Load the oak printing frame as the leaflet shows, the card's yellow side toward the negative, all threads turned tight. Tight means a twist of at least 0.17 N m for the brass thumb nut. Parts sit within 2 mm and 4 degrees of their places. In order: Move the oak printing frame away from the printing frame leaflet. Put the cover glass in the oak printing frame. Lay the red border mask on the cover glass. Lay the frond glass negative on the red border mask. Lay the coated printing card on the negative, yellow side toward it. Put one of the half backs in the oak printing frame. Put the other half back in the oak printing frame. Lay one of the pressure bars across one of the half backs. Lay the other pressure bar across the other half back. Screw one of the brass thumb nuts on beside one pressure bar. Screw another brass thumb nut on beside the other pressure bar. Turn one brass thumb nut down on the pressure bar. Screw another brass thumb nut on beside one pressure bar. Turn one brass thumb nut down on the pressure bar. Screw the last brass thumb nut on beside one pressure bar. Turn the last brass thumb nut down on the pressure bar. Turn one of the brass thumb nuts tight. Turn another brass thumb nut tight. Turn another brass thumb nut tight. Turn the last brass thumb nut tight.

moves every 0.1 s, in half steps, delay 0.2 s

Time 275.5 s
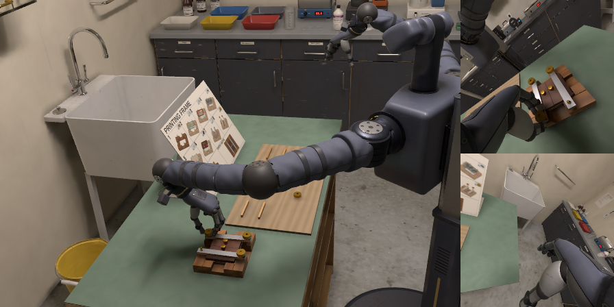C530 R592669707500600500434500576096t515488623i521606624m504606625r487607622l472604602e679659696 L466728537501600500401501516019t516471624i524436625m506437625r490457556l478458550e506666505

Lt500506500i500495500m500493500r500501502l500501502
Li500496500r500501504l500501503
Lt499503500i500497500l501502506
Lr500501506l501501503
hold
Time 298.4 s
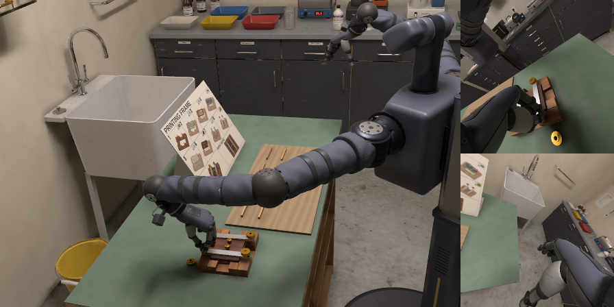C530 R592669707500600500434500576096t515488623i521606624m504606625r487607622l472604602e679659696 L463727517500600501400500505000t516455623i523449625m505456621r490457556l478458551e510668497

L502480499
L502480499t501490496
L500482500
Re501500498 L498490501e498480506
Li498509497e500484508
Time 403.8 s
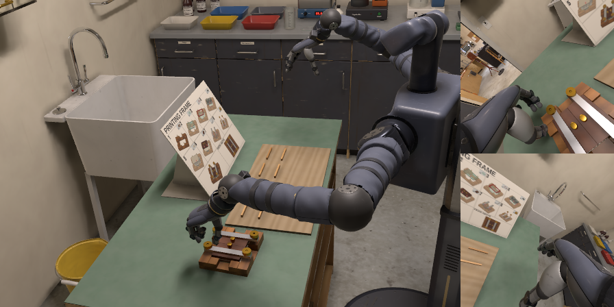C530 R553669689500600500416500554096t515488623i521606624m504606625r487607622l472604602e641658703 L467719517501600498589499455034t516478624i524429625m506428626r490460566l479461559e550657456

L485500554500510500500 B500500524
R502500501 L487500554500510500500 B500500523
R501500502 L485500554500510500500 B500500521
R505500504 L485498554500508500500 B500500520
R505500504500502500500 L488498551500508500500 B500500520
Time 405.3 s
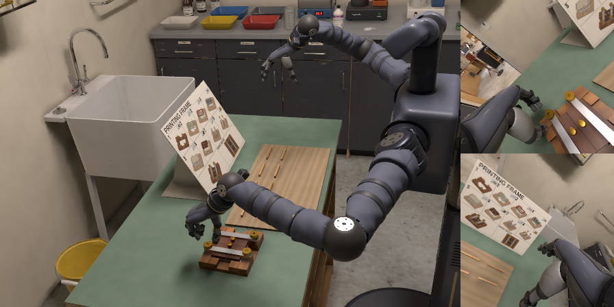C530 R532669672500600500407500537096t515488623i521606624m504606625r487607622l472604602e614658702 L467719519501600499589498454034t516478624i524429625m506428626r490460566l479461559e547674454

R507500506 L498498514499502502500
R507500504500502500500 L499500510500502500500
R505500505 L497500510500502500500
R505500505 L498500508
hold
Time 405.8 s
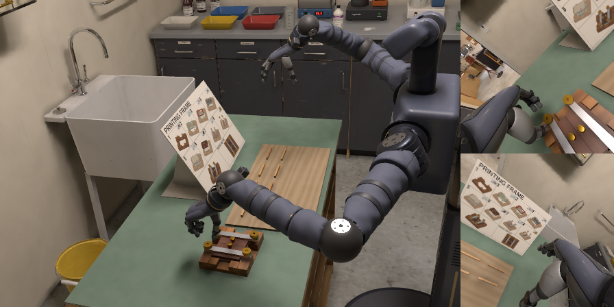C530 R532669672500600500407500537096t515488623i521606624m504606625r487607622l472604602e614658703 L466719522500600499588499452034t516478624i524429625m506428626r490460566l479461559e545676456

hold
hold
L512500501500482500500
L526502505500460500500
L543502510500434500500
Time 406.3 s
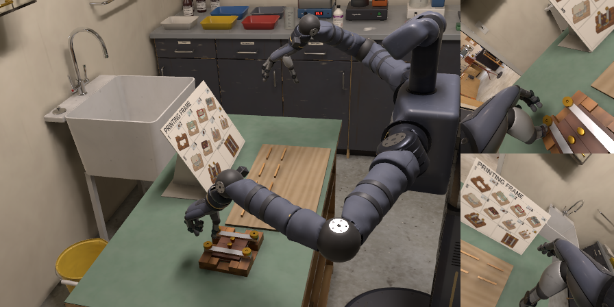C530 R533669673500600500407500537096t515488623i521606624m504606625r487607622l472604602e615658703 L466719523500600499588499452034t516478624i524429625m506428626r490460566l479461559e544676456

L554502513500414500500
L560504515500402500500
L562504515500398500500
L551502512499418502500
L535500508498444499500
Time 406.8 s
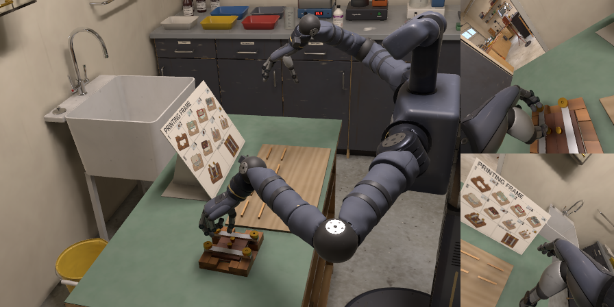C530 R533669673500600500407500537096t515488623i521606624m504606625r487607622l472604602e615658703 L478719526501600500599499514034t516478624i524429625m506428626r490460566l479461559e542679459

L527502506499456498500
L525502507499460498500e475506528
L525502507499462498500e474464520
L525502507501460498500e470422519
L529500506500454500500e468408524
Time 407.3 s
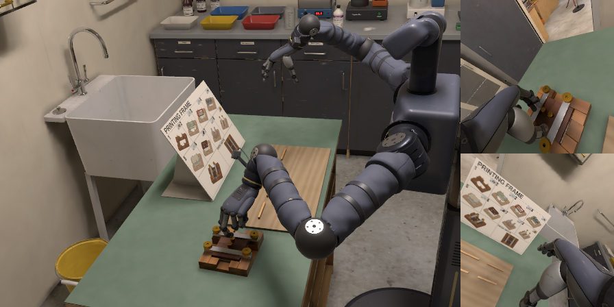C530 R533669673500600500407500537096t515488623i521606624m504606625r487607622l472604602e615658703 L488720528500600500576500565034t516478624i524429625m506428626r490460566l479461559e534684469

L532500505500448500500e471420529
Re504496501 L532500505501448498500e476434533
L527502506501454498500e480452534
Re500504500 L524504505498460499500e484470527
L518504503500472500500e491480518
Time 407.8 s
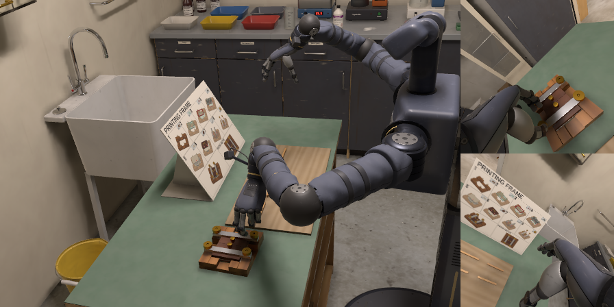C530 R533669673500600500407500537096t515488623i521606624m504606625r487607622l472604602e615658703 L496720529500600500541500591034t516478624i524429625m506428626r490460566l479461559e526664476

L510506501501484498500e497486510
hold
L502500501
hold
hold
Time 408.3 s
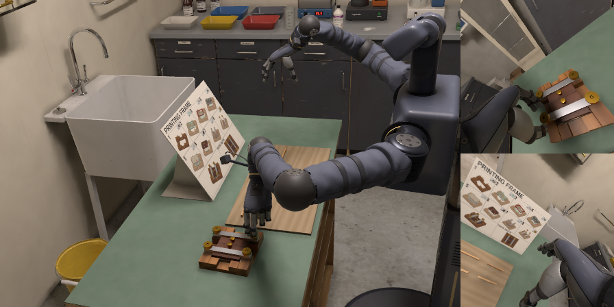C530 R533669673500600500407500537096t515488623i521606624m504606625r487607622l472604602e615659703 L499722530500600500520500598034t516478624i524429625m506428626r490460566l479461559e524659480

hold
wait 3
L498502499
hold
hold
hold
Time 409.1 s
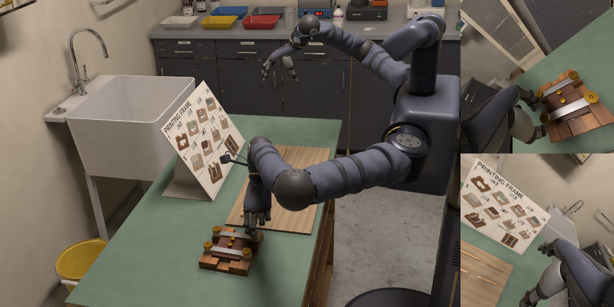C530 R533669673500600500407500537096t515488623i521606624m504606625r487607622l472604602e615659703 L499722530500600500520500598034t516478624i524429625m506428626r490460566l479461559e524659480

L502512501e498498501
L500526500e496492505
L501530498e498488508
L501524498e498494506
L500510500
hold
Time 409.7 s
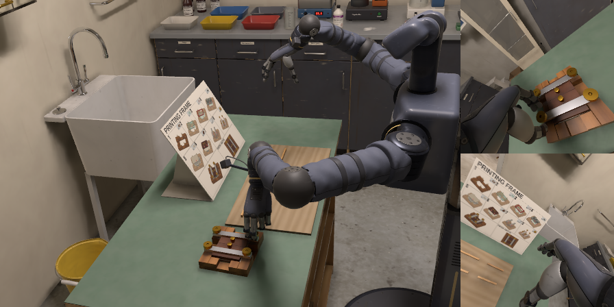C530 R533669673500600500407500537096t515488623i521606624m504606625r487607622l472604602e615659703 L499726530500600500520500598034t516478624i524429625m506428626r490460566l479461559e524658481

L500500500
L500500500
hold
hold
Lt499495500i499505500m500506500
hold
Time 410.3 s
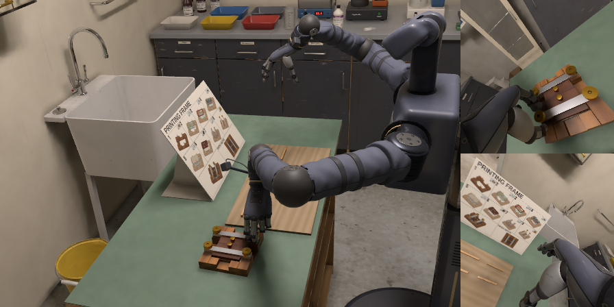C530 R533669673500600500407500537096t515488623i521606624m504606625r487607622l472604602e615658703 L499728530500600500520500598034t516478624i524429625m506428626r490460566l479461559e524657482

Lt500495500i500505500m500506500
Lt500495500i500505500m500506500
Lt500495500i500505500m500506500
Lt500500499i500505500m500501500
Lt500498499i500501500m500503499
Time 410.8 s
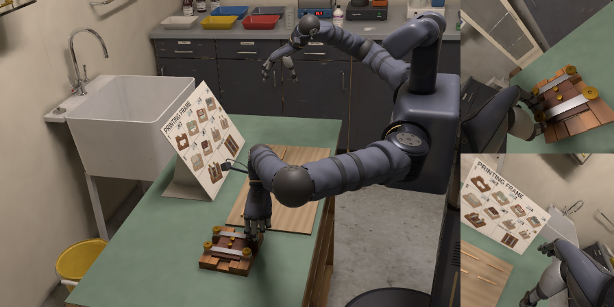C530 R533669673500600500407500537096t515488623i521606624m504606625r487607622l472604602e615658703 L499728530500600500520500598020t515471625i524436625m506436626r490460566l479461559e524657482

Lt501491498i499503499m500505498r500500499l500500499
Lt501486497i499505498m500508497r500500497l500500497
Lt501485496i499506498l501500497
L500500500500524500500m499508497r500500497
L500500500500568500500i499506498r500500497l501499498
L500500500502598501500l501499498e536492446
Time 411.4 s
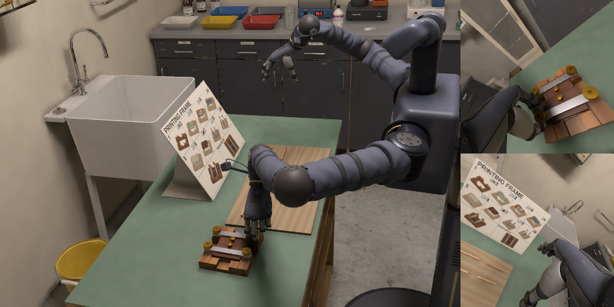C530 R533669673500600500407500537096t515488623i521606624m504606625r487607622l472604602e615658703 L499728530500600500522500598018t515470624i524438625m507438626r490460563l479461557e524657482

L500500500502606501500t501486496i499507498r500500497l500500498
L500500500500608500500t501484495m500509496l500500498
L500500500500608500500r500499497l500500498
L500500500502606501500l500499498e588522415
L502500501501602502500i499507498r500499498
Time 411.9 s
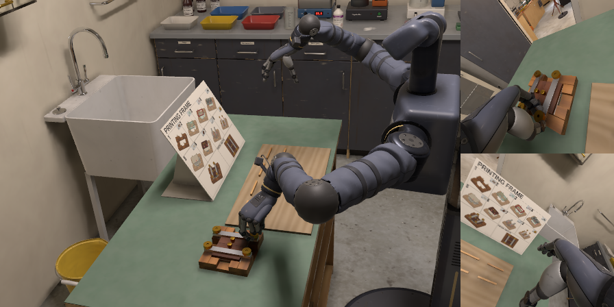C530 R533669673500600500407500537096t515488623i521606624m504606625r487607622l472604602e615659703 L499728530501600500591499542017t515470624i524438625m506438626r490460559l479460553e534658466

L502500501501598502500
L500500500500590500500
L500500500501582498500r500499499l500499499
L500500500502578501500
L500500500502576501500
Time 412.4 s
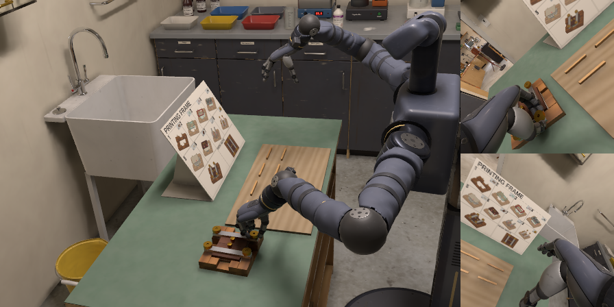C530 R533669673500600500407500537096t515488623i521606624m504606625r487607622l472604602e615658703 L499728530501600499589499455017t515470624i524438625m506438626r490459557l478459552e555665448

L501500498500574500500
L500500500500574500500
L500500500500576500500
L500500500500578500500
L500500500500588500500t499484496r499499500
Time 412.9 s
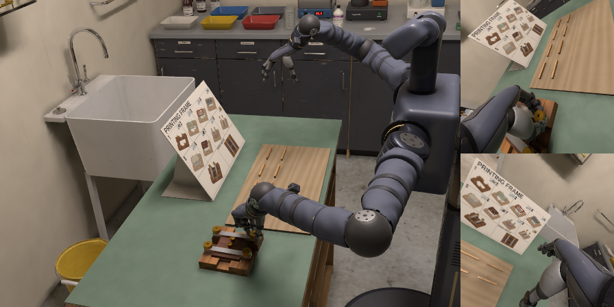C530 R533669673500600500407500537096t515488623i521606624m504606625r487607622l472604602e615658703 L499728530501600500539499408017t516470624i524438625m506438626r490458556l478458551e557666447

L500500500500602500500
L500500500502608501500
L500500500500610500500
L500500500500610500500
L500502500498610499500
